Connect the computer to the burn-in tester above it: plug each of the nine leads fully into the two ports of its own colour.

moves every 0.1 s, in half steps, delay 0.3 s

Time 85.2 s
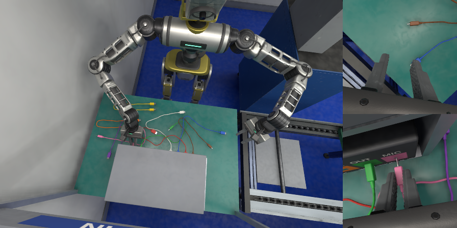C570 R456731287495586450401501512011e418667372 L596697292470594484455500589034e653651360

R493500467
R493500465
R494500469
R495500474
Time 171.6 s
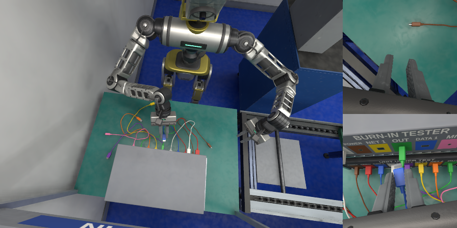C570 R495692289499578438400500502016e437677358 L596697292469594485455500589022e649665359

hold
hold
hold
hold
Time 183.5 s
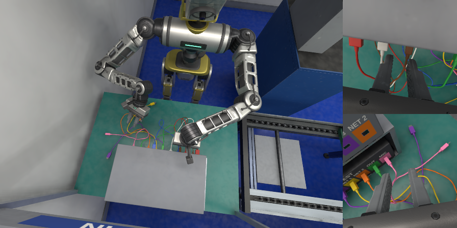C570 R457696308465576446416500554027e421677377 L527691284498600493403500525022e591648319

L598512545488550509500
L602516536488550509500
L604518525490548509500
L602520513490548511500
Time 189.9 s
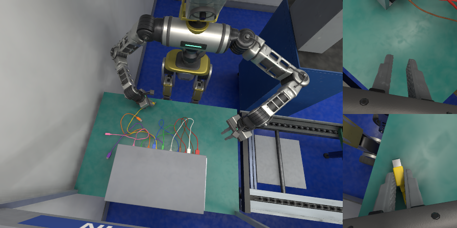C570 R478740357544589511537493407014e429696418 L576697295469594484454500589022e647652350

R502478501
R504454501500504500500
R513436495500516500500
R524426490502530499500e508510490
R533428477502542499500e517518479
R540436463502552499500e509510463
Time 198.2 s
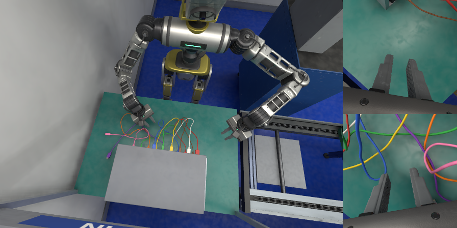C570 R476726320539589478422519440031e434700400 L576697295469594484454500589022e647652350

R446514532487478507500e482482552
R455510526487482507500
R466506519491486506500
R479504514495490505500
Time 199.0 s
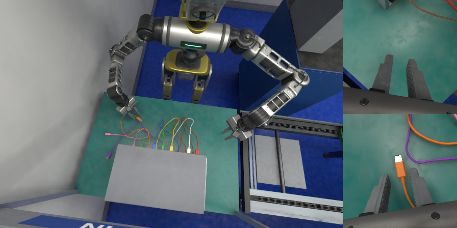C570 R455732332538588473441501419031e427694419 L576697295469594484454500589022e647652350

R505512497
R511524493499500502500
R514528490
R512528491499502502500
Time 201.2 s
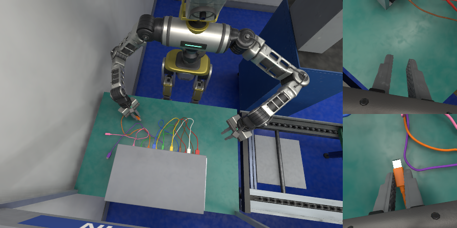C570 R458729327533588467432498427014e430698414 L576697295469594484454500589022e647652350

R497424431500556500500
R498426428500556500500
R497430426499556498500e522480395
R497444424499554498500e518470402
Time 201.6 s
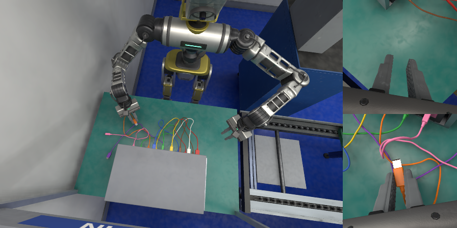C570 R458711314518588457408499460014e433699395 L576697295469594484454500589022e647652350

R496460427500548500500e521470414
R497486441498532501500
R496508462498516501500
R497512482500506500500
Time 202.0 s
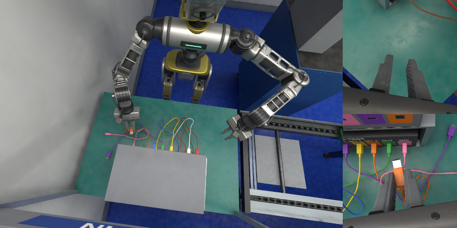C570 R457698298500589454400500500014e438693374 L576697295469594484454500589022e647652350

R499506496
hold
hold
R497500490498500499500
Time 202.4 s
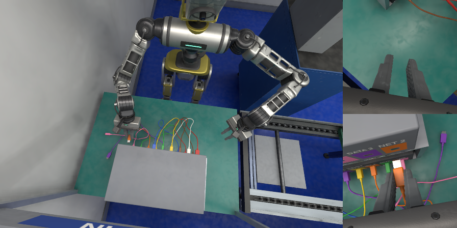C570 R456698291494589454401499512014e440693371 L576697295469594484454500589022e647652350

R495500483
R495498483
R498498484
R498500486
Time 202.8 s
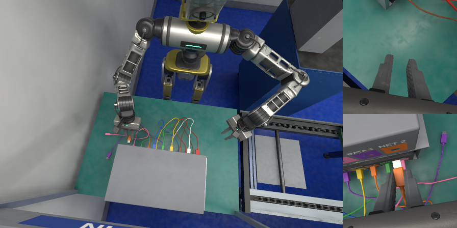C570 R456698290494588453401500512014e440692370 L576697295469594484454500589022e647652350

R498500486
R497500480
R497500472
R496500470 L499500498
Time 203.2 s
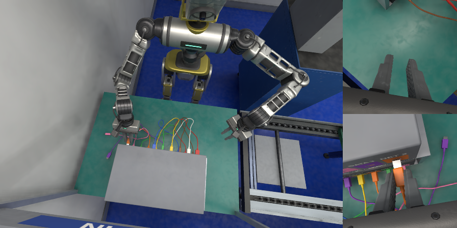C570 R455698286495588453401500512014e441691368 L576697295469594484454500589022e647652350

R497500472
R497500474
hold
R498500484
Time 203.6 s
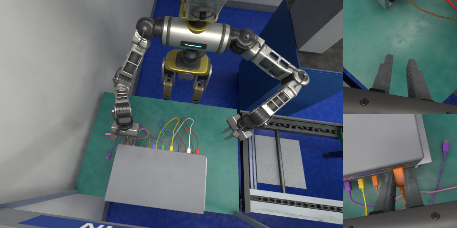C570 R455698284495589455401500512014e442690365 L576697295469594484455500589022e647652350

R499500496
R501500502
R501500504
R501500504
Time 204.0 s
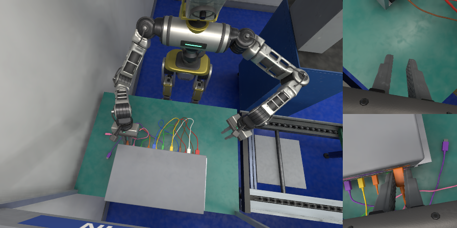C570 R455698284494589455401500512014e441690366 L576697295469594484454500589022e647652350

hold
hold
R501500504500500500511
hold
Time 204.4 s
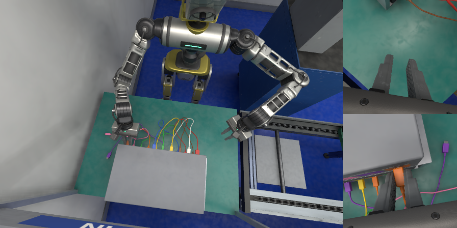C570 R455698284494588453401500512014e441691367 L576697294469594484454500589022e647652350

hold
hold
R500490506
R497472519
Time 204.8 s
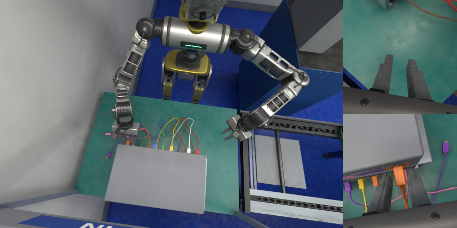C570 R455698284494588453401500512025e441691367 L576697295469594484454500589022e647652350

R485466529502512499500
R466476536506532498500
R449494534508548498500
R442514530508556498500
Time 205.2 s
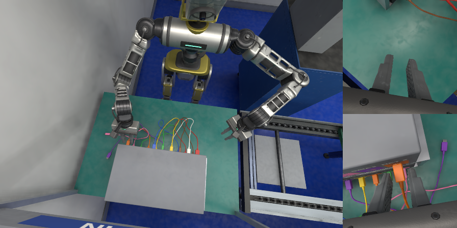C570 R455694287494588453401500513025e440690367 L576697295469594484454500589022e647652350

R441526528509558496500
R442532525509556496500
R444534523507556496500e487498512
R445536520507556494500e475490515
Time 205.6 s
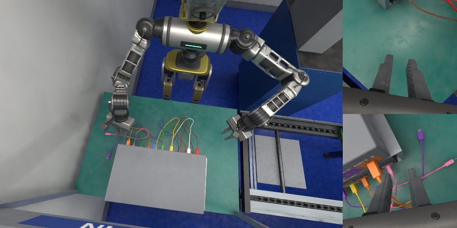C570 R444694294480590462412500547025e439691369 L576697295469594484454500589022e647652350

R447538520505556495503e480492511
R451542519505556495500e492500508
R455546518504556493500e502504506
R459548517504556491500
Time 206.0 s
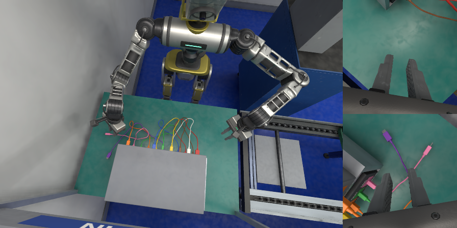C570 R432702299472593478439500579025e436690371 L576697295469594484454500589022e647652350

R465552515502554491500
R471556514500554494500
R478564510501544496500
R481574505501524498500
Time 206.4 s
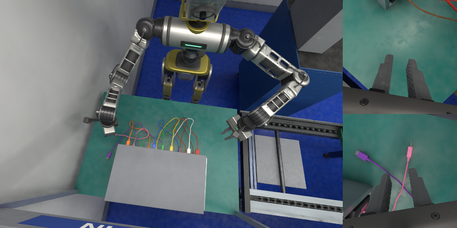C570 R422712303471596493477500597028e438691372 L576697295469594484454500589022e647652350

R486568504499508498500
R490550503
R496528501
R499510498
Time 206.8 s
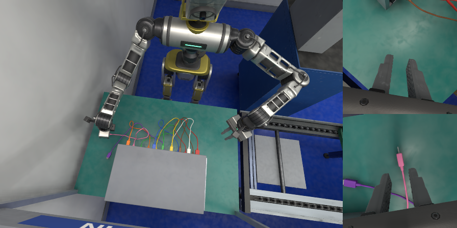C570 R418725304474596502503499600028e440694372 L576697295469594484454500589022e647652350

hold
hold
R496512501498500501500
R492526500496500501500
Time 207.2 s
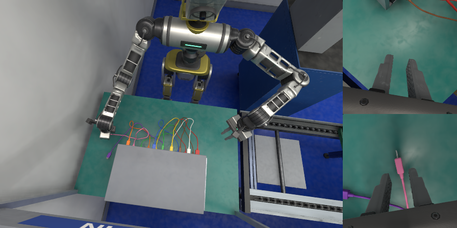C570 R416732305474597501504500600028e441695374 L576697295469594484454500589022e647652350

R488532501496500501500
R490530501
R492524500498500501500
R496518499
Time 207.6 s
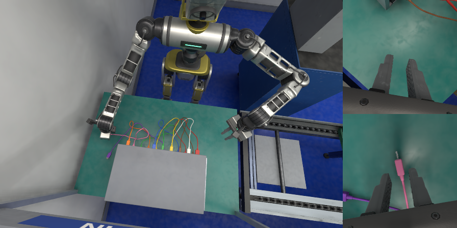C570 R415736305474596499503502600028e441696375 L576697295469594484454500589022e647652350

R498510501
hold
hold
R500498500500500500472
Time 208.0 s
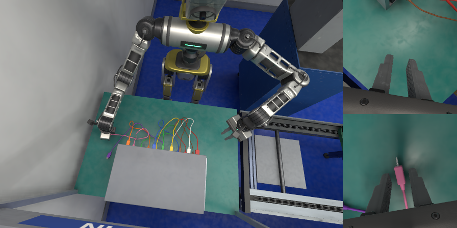C570 R414740305473596498504503600028e441697376 L576697295469594484454500589022e647652350

hold
hold
hold
hold
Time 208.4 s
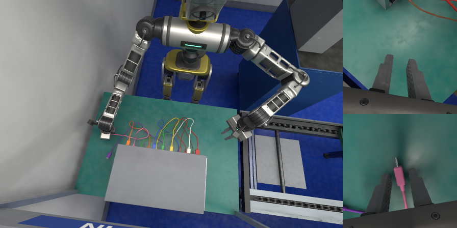C570 R414741305473596498503503600011e441697376 L576697295469594484454500589022e647652350

hold
R500480500
R502454499
R508428498500496500500
R514412496500488500500e481482489
R521404494500470500500
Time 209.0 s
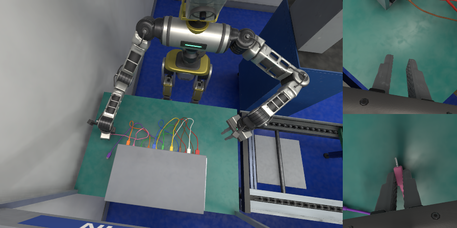C570 R414738305473596498503503600011e441696376 L576697295469594484454500589022e647652350

R531404494502454499500
R545406488502448499500e476470486
R556412485502446499500e451448488
R566422485502446499500e443434488
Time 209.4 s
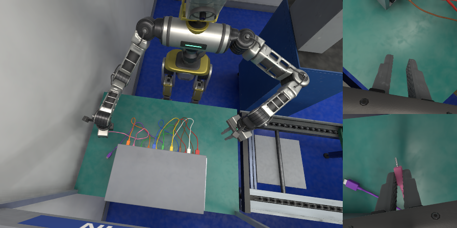C570 R417719304474596494487503599011e437692374 L576697295469594484454500589022e647652350

R576434489502446499500e456436482
R587446486502446499500e481450474
R597458483502446499500e498462468
R602472480501446498500e504464466
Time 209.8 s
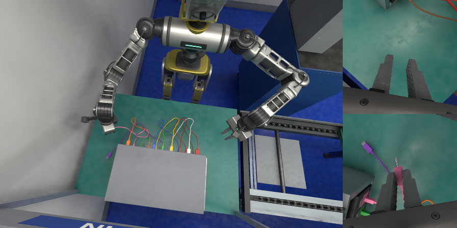C570 R430700301477596485449502586011e427680371 L576697295469594484454500589022e647652350

R604484479501444498500e504460466
R604496479502444499500e506458466
R604506479502446499500e509458465
R597518475500450500500e516464465
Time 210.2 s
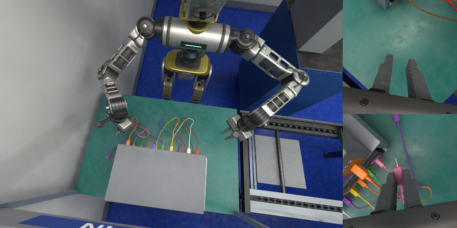C570 R451692297485596478419500559011e427672363 L576697295469594484454500589022e647652350

R584526472500454500500e525482469
R553528474499468498500
R525526477499484498500
R507518486
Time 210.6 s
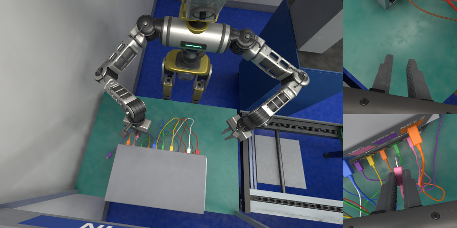C570 R473694292493597475403499523011e431664356 L576697295469594484454500589022e647652350

hold
R500500500500500500500
hold
hold
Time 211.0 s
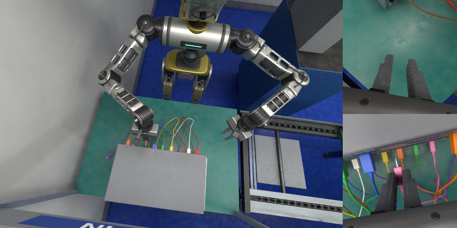C570 R478699288497597474401500512011e433666354 L576697295469594484454500589022e647652350

R498498494496500499500
R496498486494500500500
R496500485
R496500485498500501500
R498500486
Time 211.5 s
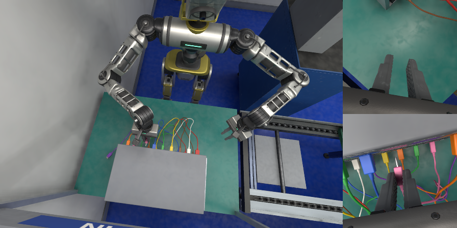C570 R478699288497596473401500512011e433666354 L576697295469594484454500589022e647652350

R498500486
R498500478
R496500470
R495502466
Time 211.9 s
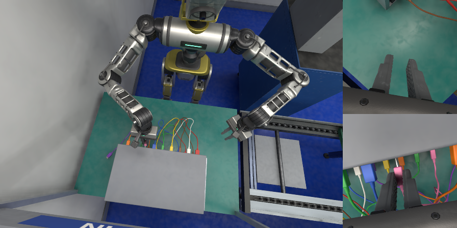C570 R477699285497596472401500511011e434665353 L576697295469594484454500589022e647652350

R495502466
R496502470
R495502474
R498502484
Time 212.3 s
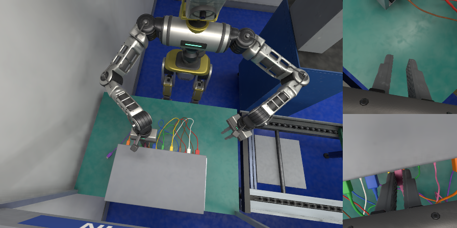C570 R477698282497597474401500511011e437664351 L576697295469594484455500589022e647652350

R498502494
R500502500
R501502504
hold
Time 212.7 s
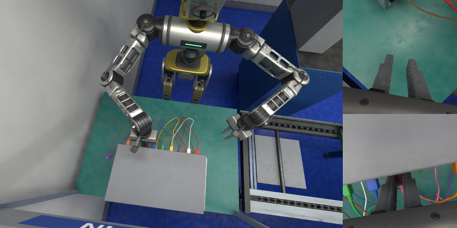C570 R477698282497596474401500511011e436664351 L576697295469594484454500589022e647652350

R501500504
hold
hold
R501500504500500500511
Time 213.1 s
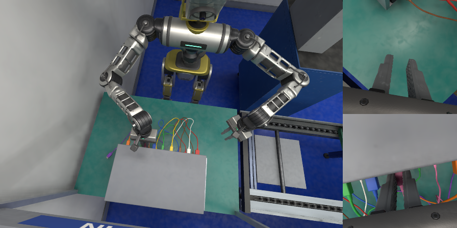C570 R477699282497596471401500511011e435665352 L576697294469594484454500589022e647652350

hold
hold
hold
R499492504
R501476512
